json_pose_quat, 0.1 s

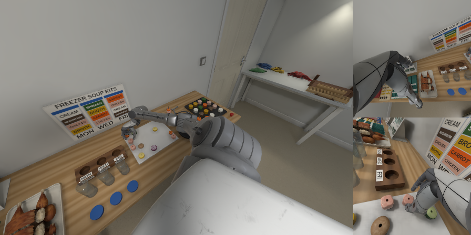R 666 -349 59, -15 25 -96, 84 54 0, 27, tips 14 21 134, 16 81 135, 7 47 80, -11 44 71. L 474 119 635, 0 0 -100, -100 0 0, 104, tips 9 10 133, 25 -112 135, 6 -113 135, -11 -113 131. Base. Head -59 43. Camera 99 -72 765, 37 -63 -68, -86 -51 0
{"right": {"position": [0.666, -0.349, 0.059], "rotation": [0.129, -0.477, -0.867, -0.073], "gripper": 0.027, "thumb": [0.014, 0.021, 0.134], "index": [0.016, 0.081, 0.135], "middle": [0.007, 0.047, 0.080], "ring": [-0.011, 0.044, 0.071]}, "left": {"position": [0.474, 0.119, 0.635], "rotation": [0.001, 0.707, -0.707, -0.001], "gripper": 0.104, "thumb": [0.009, 0.010, 0.133], "index": [0.025, -0.112, 0.135], "middle": [0.006, -0.113, 0.135], "ring": [-0.011, -0.113, 0.131]}, "base": [0.000, 0.000, 0.000], "head": [-1.032, 0.751]}

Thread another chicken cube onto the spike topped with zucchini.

{"right": {"position": [0.664, -0.348, 0.056], "rotation": [0.129, -0.476, -0.867, -0.073], "thumb": [0.014, 0.020, 0.134]}, "left": {"position": [0.473, 0.118, 0.636]}}
